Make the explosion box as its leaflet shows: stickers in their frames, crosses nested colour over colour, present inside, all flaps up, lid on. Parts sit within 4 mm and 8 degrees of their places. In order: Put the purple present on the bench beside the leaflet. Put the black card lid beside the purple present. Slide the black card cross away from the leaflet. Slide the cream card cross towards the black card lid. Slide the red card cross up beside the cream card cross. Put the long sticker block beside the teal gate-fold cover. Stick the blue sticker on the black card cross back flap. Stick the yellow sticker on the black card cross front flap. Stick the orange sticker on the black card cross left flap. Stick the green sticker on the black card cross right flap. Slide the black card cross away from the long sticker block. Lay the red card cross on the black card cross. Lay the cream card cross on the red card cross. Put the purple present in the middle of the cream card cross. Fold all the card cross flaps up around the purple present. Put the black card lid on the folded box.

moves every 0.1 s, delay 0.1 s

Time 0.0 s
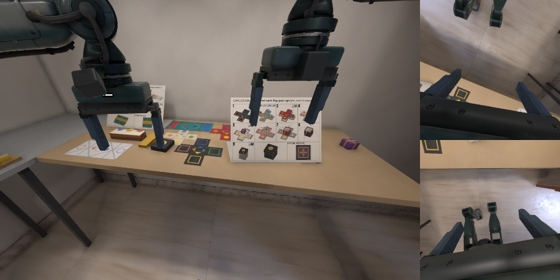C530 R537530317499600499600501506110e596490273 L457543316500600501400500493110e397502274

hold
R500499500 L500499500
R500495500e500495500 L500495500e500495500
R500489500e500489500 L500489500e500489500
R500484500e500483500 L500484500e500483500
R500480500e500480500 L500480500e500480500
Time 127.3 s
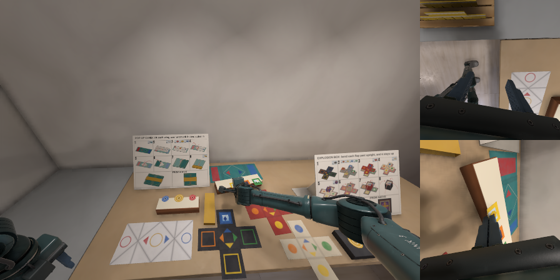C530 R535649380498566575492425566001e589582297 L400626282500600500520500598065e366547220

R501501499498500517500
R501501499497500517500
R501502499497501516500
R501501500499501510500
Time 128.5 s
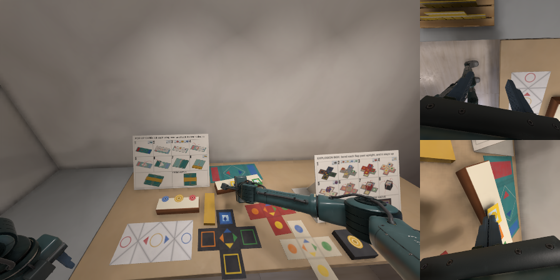C530 R534646379496567574494425566000e592580296 L400627282500600500520500598065e366546220

R500499500500501497500
hold
hold
R499482490499500500500
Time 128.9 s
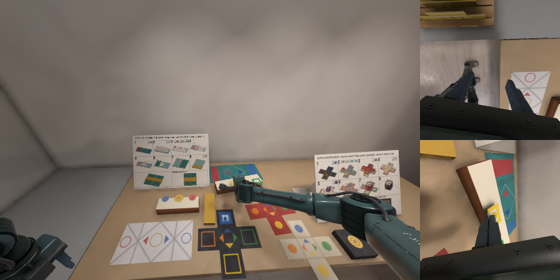C530 R535646380499567575491426566000e590580298 L400627282500600500520500598065e366547220

R498467478498500500500
R495476465496500501500
R491495454493501501500
R489503449492501501500
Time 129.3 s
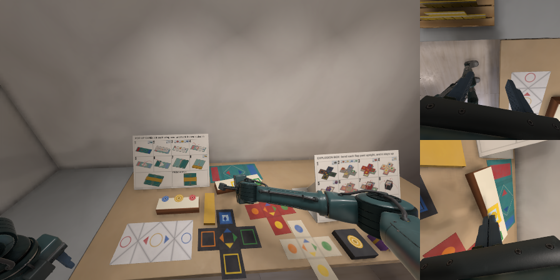C530 R533636368499570571492429570000e596576296 L400627282500600500520500598065e366547220

R489505449492501501500e506503494
R490505448492501501500e504503495
R489505448492501501500e502506495
R489506448492501501500e499509495
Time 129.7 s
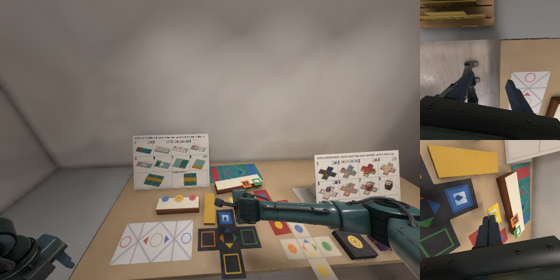C530 R528638345499578563494437578000e599578293 L400627282500600500520500598065e366547220

R489506448492501501500e497510496
R489507448492501501500
R489509449493502501500
R490513450493502500500
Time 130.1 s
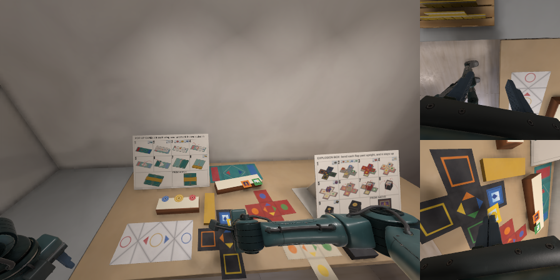C530 R523641323498584554496446584000e598582291 L400627282500600500520500598065e366547220

R490515455493501500500
R494510473
R498504491
R500501499499500500500
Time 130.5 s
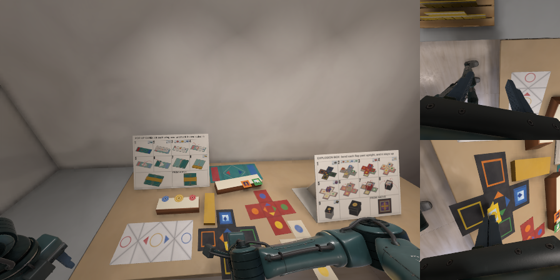C530 R520645307499588547498453588000e595589288 L400627282500600500520500598065e366547220

hold
hold
R500510500502499500500
R500518499503499500500
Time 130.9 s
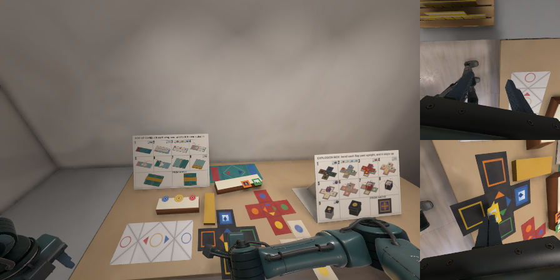C530 R520646307499588547497453588000e595589288 L400627282500600500520500598065e366547220

R500516495499500500500
R500511491494500500500e500500500
R501508491488500500500e501496503
R501506493484500500500e501494505
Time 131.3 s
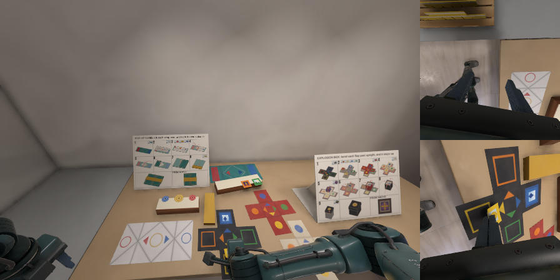C530 R520653304499590543497457590000e594591287 L400627282500600500520500598065e366547220

R500505494482500500500
R500504496481500499500
R500504496481500499500
R500504497483500499500
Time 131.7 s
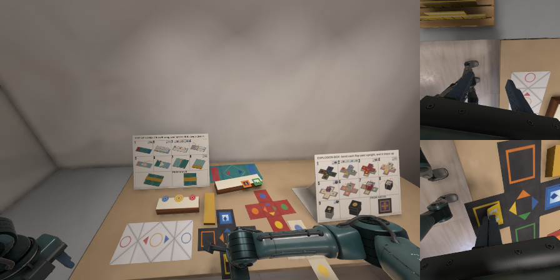C530 R520654302499599516497484599000e594589289 L400626282500600500520500598065e366547220

R500502498489500500500
hold
hold
hold
